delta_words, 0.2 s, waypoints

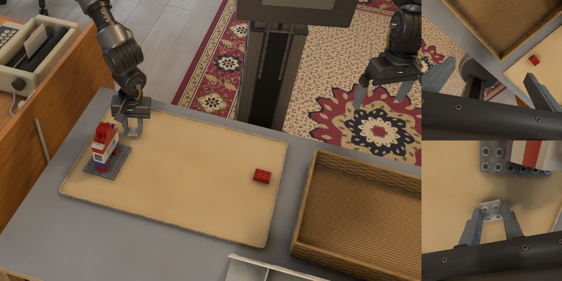R -165 1058 980, 0 100 0, -100 0 1, 31. L 459 754 833, 0 100 0, -96 0 -28, 110. Camera 1087, 5 74 67, 100 -7 0

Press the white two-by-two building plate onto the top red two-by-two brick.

R left 5 up 42 near 10 cw 2 close 12 L right 0
